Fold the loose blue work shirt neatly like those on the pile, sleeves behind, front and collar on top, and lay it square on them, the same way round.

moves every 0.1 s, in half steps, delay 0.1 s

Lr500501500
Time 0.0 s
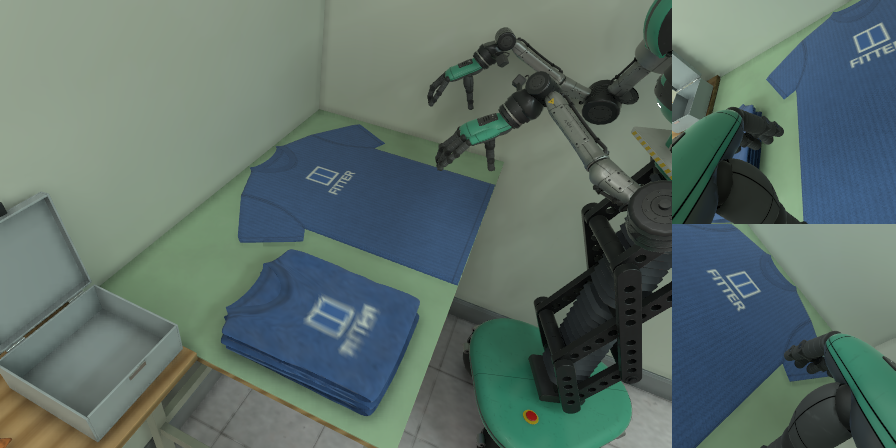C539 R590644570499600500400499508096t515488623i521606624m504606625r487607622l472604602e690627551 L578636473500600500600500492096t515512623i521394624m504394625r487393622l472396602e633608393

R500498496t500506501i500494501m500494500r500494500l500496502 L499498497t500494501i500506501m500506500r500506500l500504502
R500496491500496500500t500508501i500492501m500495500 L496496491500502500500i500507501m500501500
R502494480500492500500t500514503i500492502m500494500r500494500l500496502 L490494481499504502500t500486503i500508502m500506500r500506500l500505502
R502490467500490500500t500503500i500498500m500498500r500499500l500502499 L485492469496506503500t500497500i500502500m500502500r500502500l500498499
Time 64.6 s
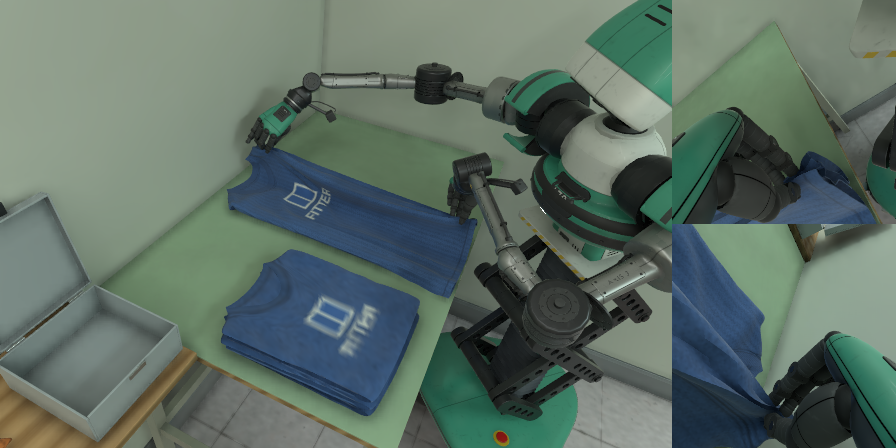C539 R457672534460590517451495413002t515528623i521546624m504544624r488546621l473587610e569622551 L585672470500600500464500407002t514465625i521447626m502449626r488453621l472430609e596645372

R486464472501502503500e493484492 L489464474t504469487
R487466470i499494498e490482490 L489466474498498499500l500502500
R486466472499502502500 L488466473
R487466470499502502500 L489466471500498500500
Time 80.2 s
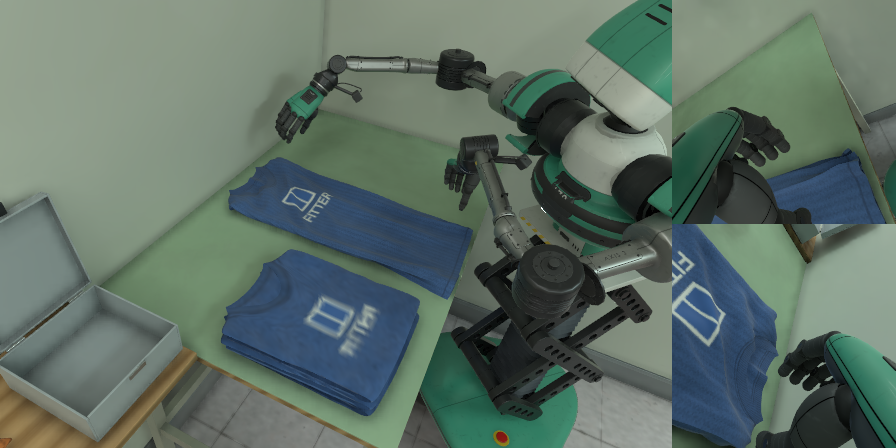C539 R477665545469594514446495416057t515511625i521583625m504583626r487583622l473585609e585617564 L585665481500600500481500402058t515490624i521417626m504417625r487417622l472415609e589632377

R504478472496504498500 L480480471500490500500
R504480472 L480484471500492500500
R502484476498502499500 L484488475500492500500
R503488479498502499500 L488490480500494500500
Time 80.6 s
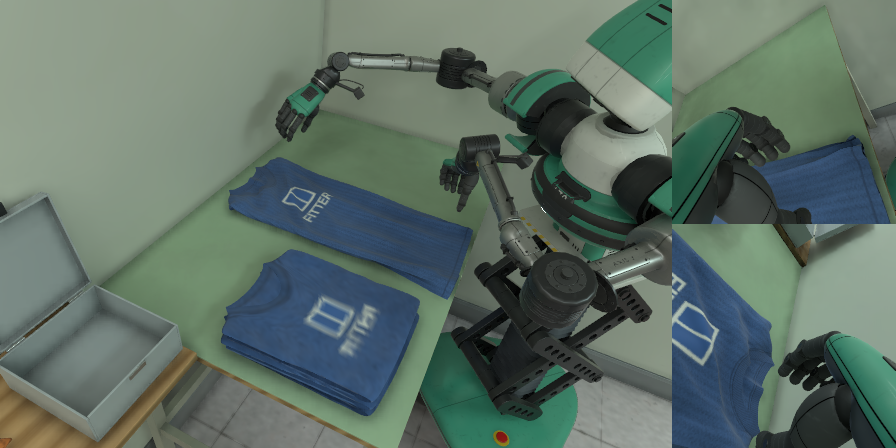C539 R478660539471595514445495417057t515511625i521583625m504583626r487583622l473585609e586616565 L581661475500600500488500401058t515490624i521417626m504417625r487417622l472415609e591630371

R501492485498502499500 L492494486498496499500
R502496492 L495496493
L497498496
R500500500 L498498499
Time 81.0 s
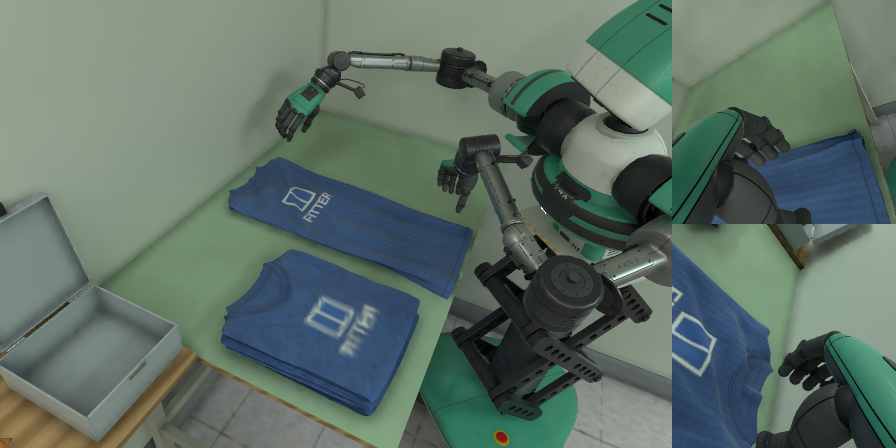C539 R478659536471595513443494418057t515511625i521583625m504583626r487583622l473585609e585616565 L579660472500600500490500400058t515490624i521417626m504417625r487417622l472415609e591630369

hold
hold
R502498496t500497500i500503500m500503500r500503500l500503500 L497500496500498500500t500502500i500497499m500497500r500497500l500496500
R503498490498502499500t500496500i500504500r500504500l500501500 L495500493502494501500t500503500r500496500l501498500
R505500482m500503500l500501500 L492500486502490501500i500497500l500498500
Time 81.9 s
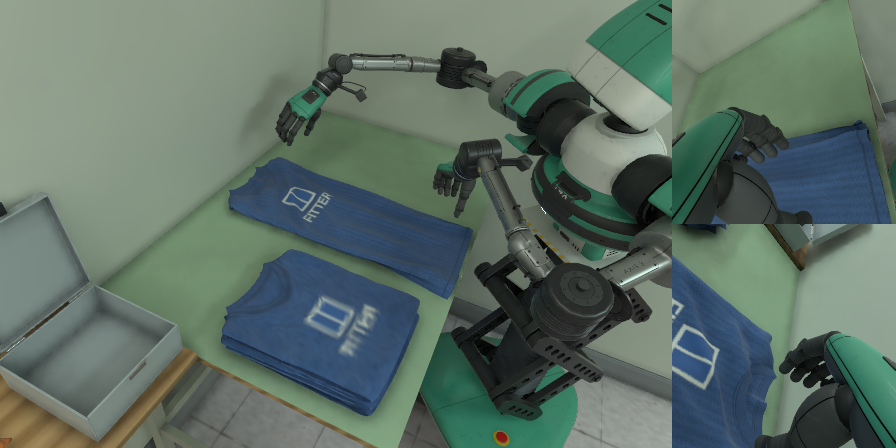C539 R480659531473596512441494420064t515507625i521587625m504586625r487587622l472589609e586616565 L576660468500600501500501400064t515493624i521413626m504414625r487413622l472411609e594630364

R515502440496508495500 L469502453501470498500
R517502436496508495500 L466504449500468500500
R518502434496508495500 L467504448500468500500e528492458
R518502434494508494500 L467502448503468499500e529494459
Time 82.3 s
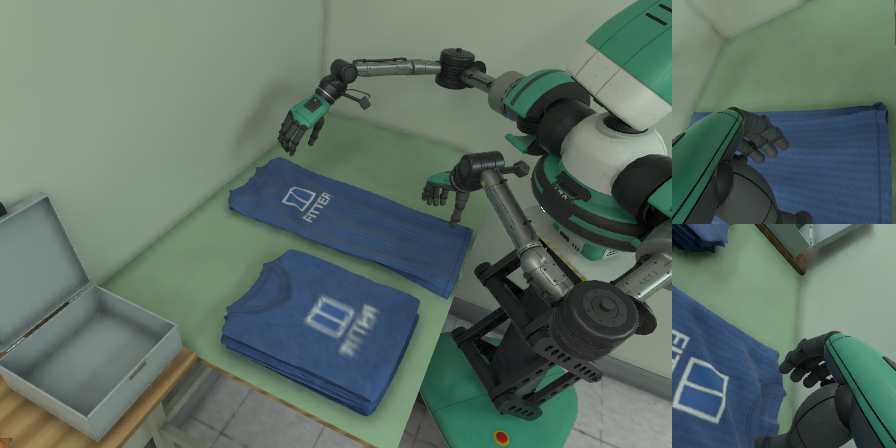C539 R483660518478597511436494423064t515507625i521587625m504586625r487587622l472589609e585616564 L569661458501600502522501402064t515493624i521413626m504414625r487413622l472411609e599630355

R518502434494510494500 L464502448503468499500e527496463
R518504434494510494500 L466504449501468498500
R515502435496508495500e482502488 L464502448500468500500
R515502435496508495500e482498488 L466502449501468498500
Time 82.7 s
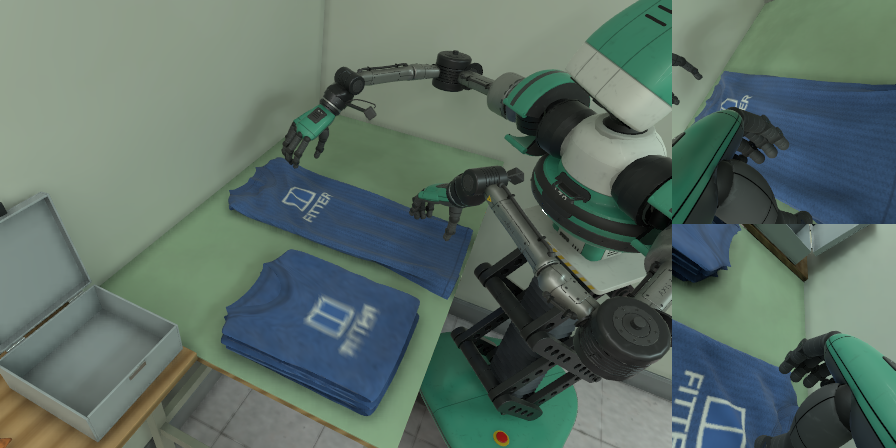C539 R487661504482598508431493428064t515507625i521587625m504586625r487587622l472589609e582618563 L562662447501600503544503410064t515493624i521413626m504414625r487413622l472411609e605629347

R518502434494508494500 L467502448501468498500
R520504435494508494500 L467504448501468498500
R517502436496508495500 L464502448500468500500
R515502435496508495500 L464502448500468500500
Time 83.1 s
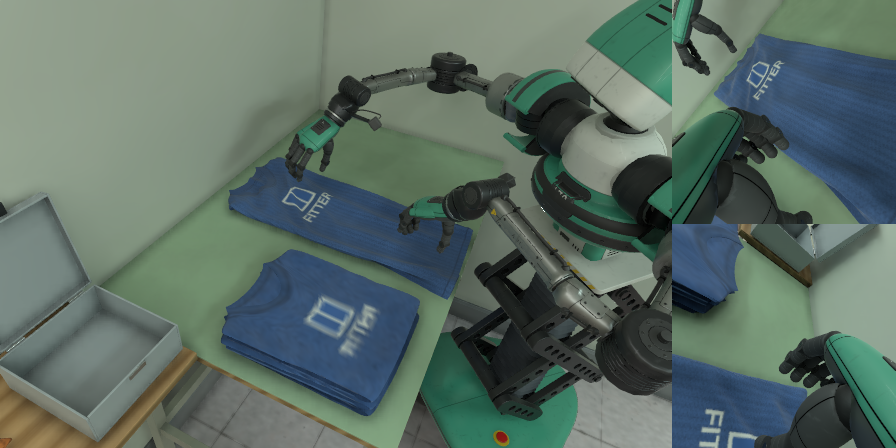C539 R491661490487599505426494433064t515507625i521587625m504586625r487587622l472589609e578618560 L555662436501600505564503423064t515493624i521413626m504414625r487413622l472411609e611629342

R517502436494510494500 L464502448502468501500
R518502434494508494500 L467504448503468499500
R518504434496508495500 L467504448501468498500
R518504434496508495500 L466502449501468498500
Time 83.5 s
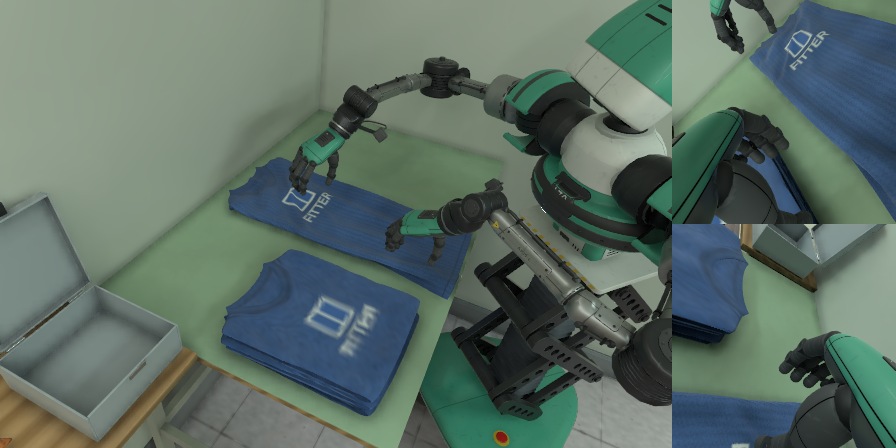C539 R494662476491600502422494438064t515507625i521587625m504586625r487587622l472589609e573620555 L547663425500600507581504441064t515493624i521413626m504414625r487413622l472411609e615629338

R517504436494508494500 L466502449500468500500
R517502436494508494500 L466502449500468500500
R518502434496510495500e471504466 L466502449501468498500
R518502434496510495500 L467504448501468498500
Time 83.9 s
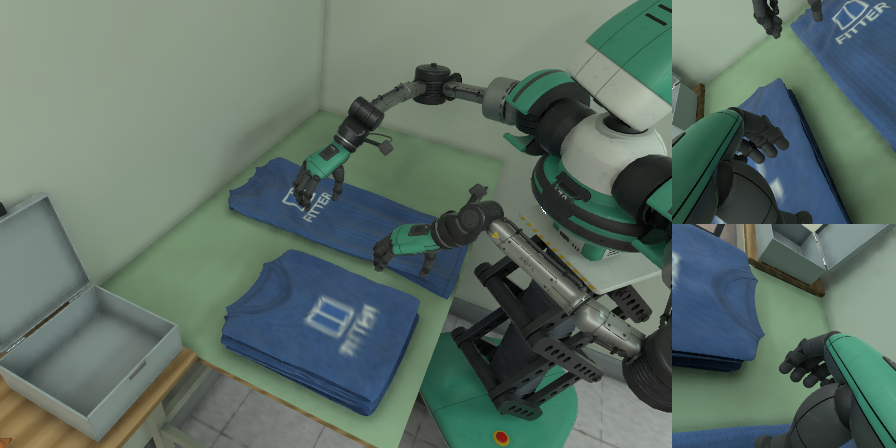C539 R498663463495600499418495443064t515507625i521587625m504586625r487587622l472589609e567623548 L540663414500600507592503462064t515493624i521413626m504414625r487413622l472411609e618629337

R518502434494508494500 L465504447500468500500e506492494
R517504436494508494500 L464502448500468500500
R517504436496508495500 L466502449502468501500
R517504436496508495500 L468502450503468499500
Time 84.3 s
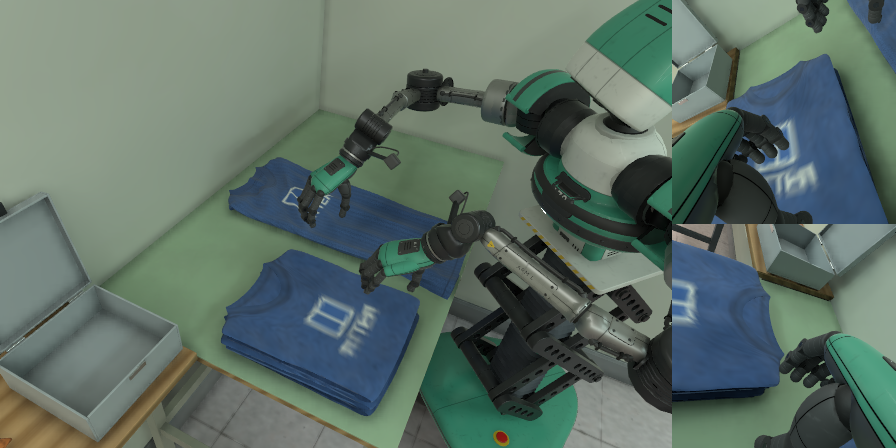C539 R502664448499600496414497449064t515507625i521587625m504586625r487587622l472589609e561624540 L532664402499600508599503485064t515493624i521413626m504414625r487413622l472411609e618628336

R517502436495508497500 L468502450501470498500
R516502442495508497500 L469502456500472500500
R513502452496506495500 L476502461500476500500
R511500463496506495500 L481502469500480500500
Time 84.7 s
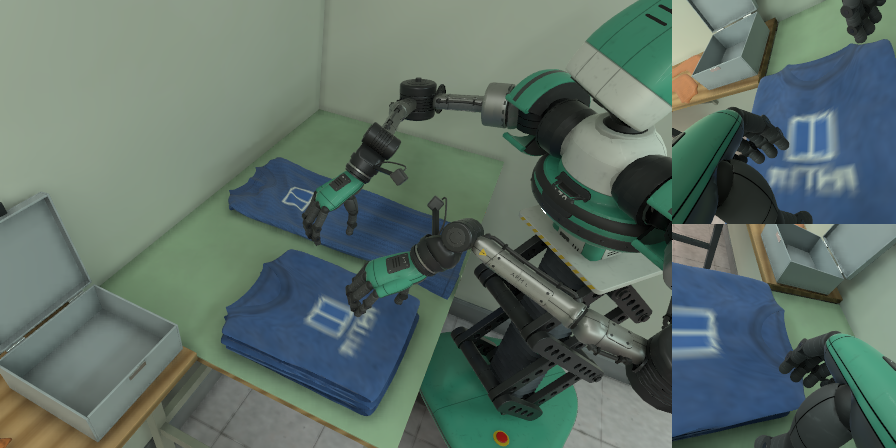C539 R505665435501600492411498454064t515507625i521587625m504586625r487587622l472589609e556626530 L525665392497600510600502507064t515493624i521413626m504414625r487413622l472411609e618628336

R510500469 L484500475500484500500
R507500479498502499500 L490500485500490500500
R504500489e496494491 L493500492500494500500
R501500494
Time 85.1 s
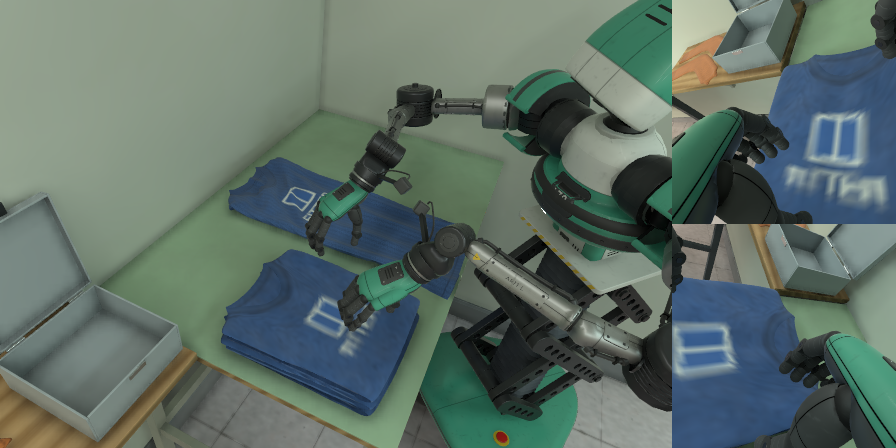C539 R507665428504599490410499457064t515507625i521587625m504586625r487587622l472589609e554627525 L522665387497599510598501519064t515493624i521413626m504414625r487413622l472411609e617628337

hold
hold
hold
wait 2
R502498501500502500500 B500500498
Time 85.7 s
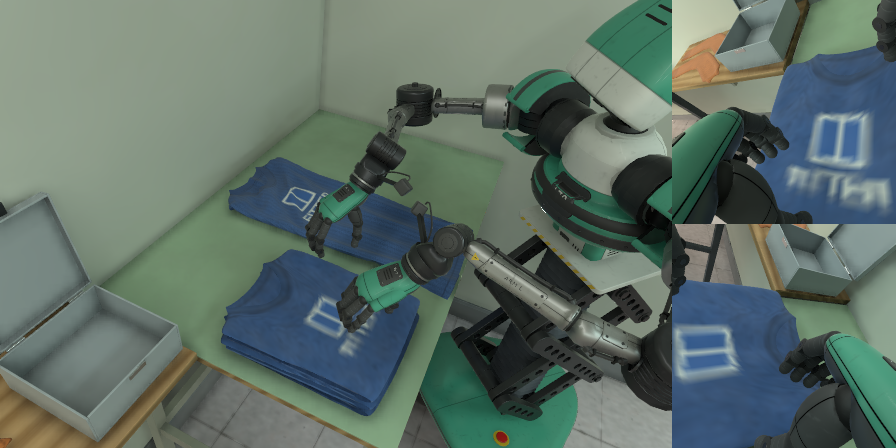C539 R507665427503599490410499457064t515507625i521587625m504586625r487587622l472589609e554627525 L521665386497599510598501520064t515493624i521413626m504414625r487413622l472411609e617628337

B500502490
B500505478
R500500500 B501507466
B501509456
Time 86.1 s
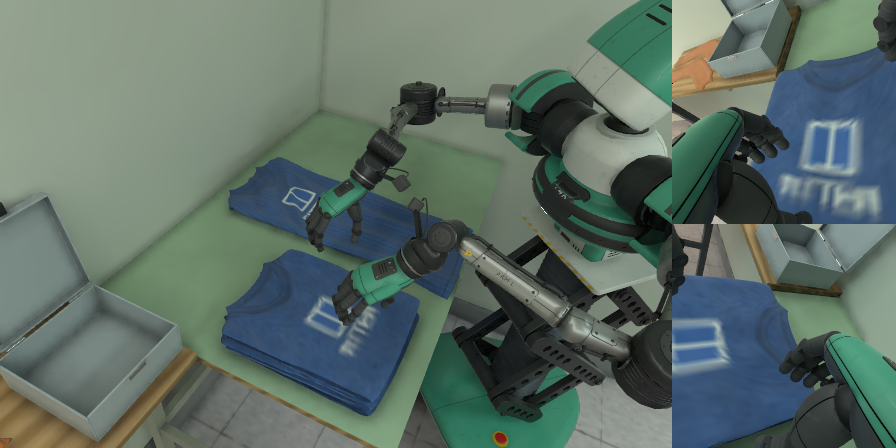C539 R507665433503599490408499462064t515507625i521587625m504586625r487587622l472589609e556627527 L519665391497599510599502516064t515493624i521413626m504414625r487413622l472411609e613628337

B502511446
B502513437
B502514430
B502515425
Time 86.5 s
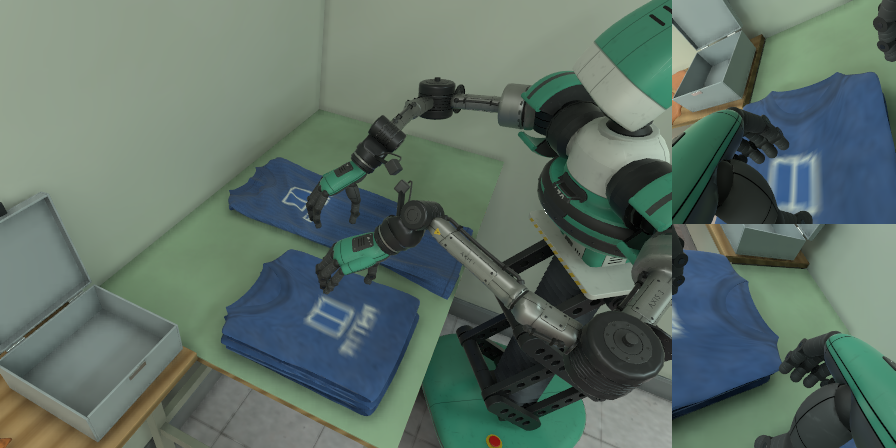C539 R506665452501599489403499478064t515507625i521587625m504586625r487587622l472589609e569627536 L511665409499599510600501499064t515493624i521413626m504414625r487413622l472411609e597628340

B502516421
B502516420
B503516421
B503516423
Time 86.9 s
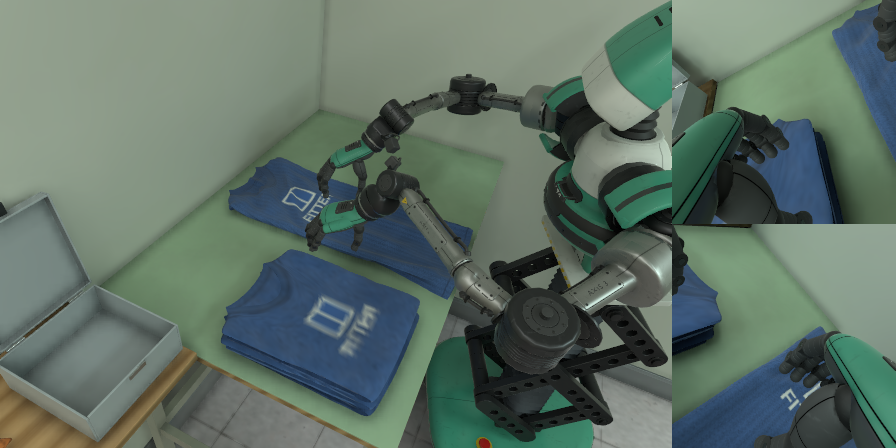C539 R511665479499599489400499501064t515507625i521587625m504586625r487587622l472589609e592627546 L506665436501599510597501476064t515493624i521413626m504414625r487413622l472411609e574628349

B502515427
B502513433
B502512441
L500498500 B501510450
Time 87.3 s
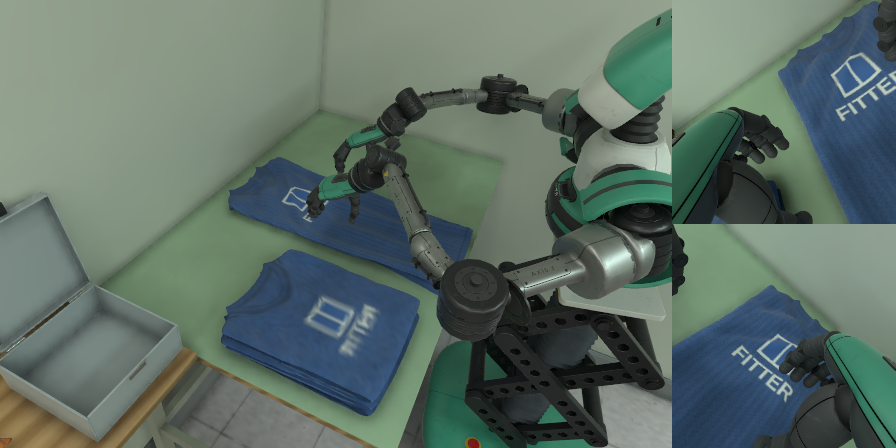C539 R521665502497599490402499521064t515507625i521587625m504586625r487587622l472589609e614627550 L506665460503599510590501456064t515493624i521413626m504414625r487413622l472411609e554628362

B501508460
B501506471
B500503483
hold
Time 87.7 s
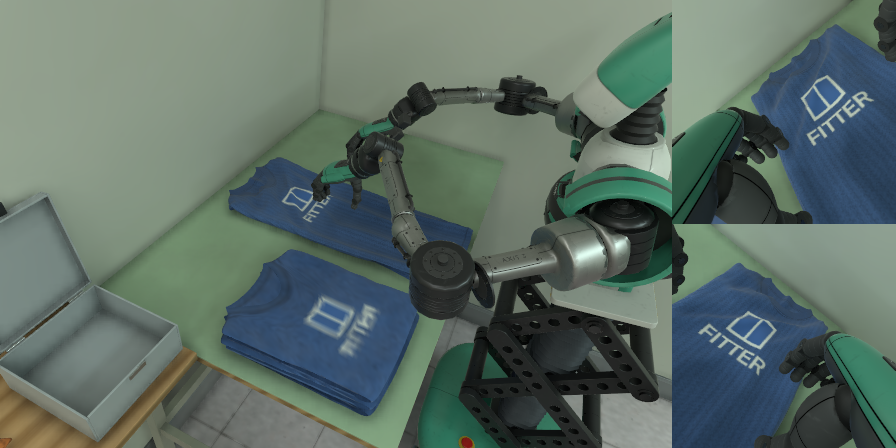C539 R527665512496599490405499532064t515507625i521587625m504586625r487587622l472589609e627627551 L509665473504599509585501447064t515493624i521413626m504414625r487413622l472411609e544628371

hold
hold
hold
R500508500 L498508499
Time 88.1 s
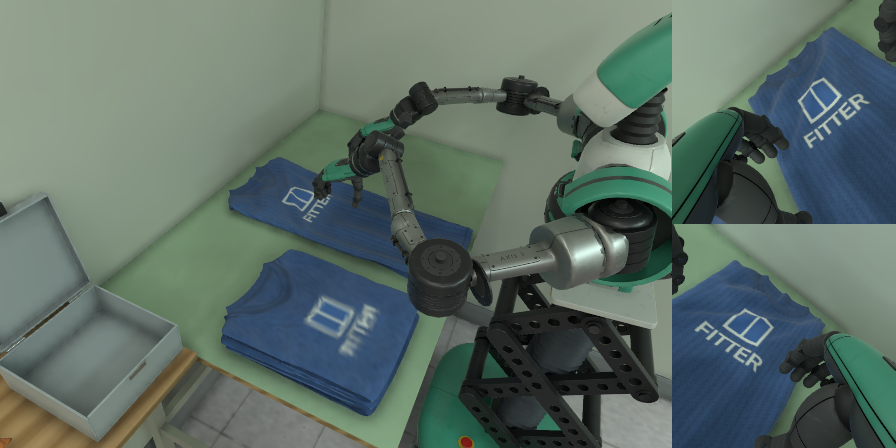C539 R528665513495599490405499532064t515507625i521587625m504586625r487587622l472589609e628627551 L509665473504599509584502446064t515493624i521413626m504414625r487413622l472411609e543628372

R500516500 L500516500
R499530502 L499528502
R497538501 L497538501
R497546501 L496546500
